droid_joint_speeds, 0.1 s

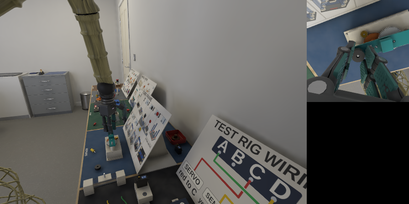R joints 132 3 14 118 -39 -20 99, 623 -117 101, -1 1 -100, -81 -59 0, 22. Torso joints 710. Camera 356 -850 520, 58 74 -34, 79 -61 1

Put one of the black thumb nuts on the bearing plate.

[0.06, -0.26, -0.18, -0.02, 0.97, 0.10, 1.08, 0.88, -0.005]
